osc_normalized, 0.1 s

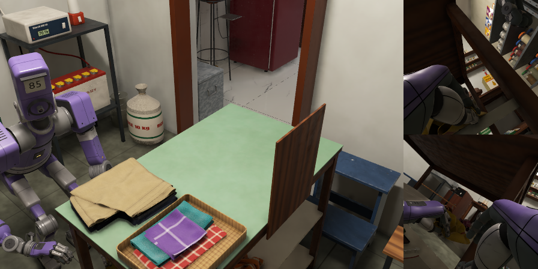R 467 -174 471, 59 36 -72, 61 38 69, 40, tips 15 20 124, 21 74 125, 4 74 125, -12 75 122. L 584 -60 429, 85 -33 -41, -38 16 -91, 0, tips 14 -43 125, 22 -51 126, 5 -51 127, -13 -47 121. Base. Camera 1616 -597 1766, -56 63 -54, 75 66 -2

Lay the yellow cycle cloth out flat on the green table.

[-0.006, -0.004, 0.011, 0.000, 0.000, 0.000, 0.17, 0.000, 0.000, 0.000, 0.000, 0.000, 0.000, 0.000, 0.000, 0.000, 0.000, 0.000, 0.000, -0.027, 0.011, 0.028, 0.004, 0.024, 0.017, 0.99, 0.000, 0.000, 0.000, 0.000, 0.000, 0.000, 0.000, 0.000, 0.000, 0.000, 0.000, 0.000, 0.000, 0.000, 0.000]
